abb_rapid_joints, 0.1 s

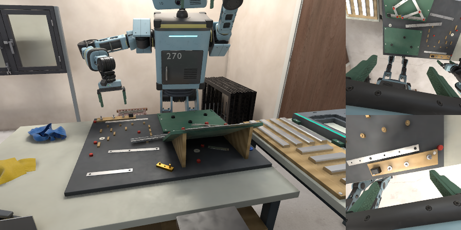R joints 56 78 -55 118 78 -80 29, 362 -396 103, -1 6 -100, 15 -99 -6, 110. L joints 142 0 -87 46 -64 116 -126, 483 16 556, 0 0 -100, 0 -100 0, 110. Torso joints 481. Base. Camera 1396 -143 445, -92 6 -38, 6 100 0
T_ROB_R: MoveAbsJ [56.3,78.0,-55.2,117.9,78.1,-80.0,29.0], vmax, fine, tool0;
T_ROB_R: g_MoveTo 110.0;
T_ROB_L: MoveAbsJ [142.1,-0.5,-86.9,46.3,-63.7,115.7,-126.0], vmax, fine, tool0;
T_ROB_L: g_MoveTo 110.0;
Set_torso [480.7];
Set_base [0.0,0.0,0.0];

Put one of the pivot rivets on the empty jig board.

T_ROB_R: MoveAbsJ [61.0,78.4,-60.2,117.8,77.9,-80.0,29.9], vmax, fine, tool0;
T_ROB_L: MoveAbsJ [142.0,-0.4,-86.9,46.4,-63.7,115.6,-126.0], vmax, fine, tool0;
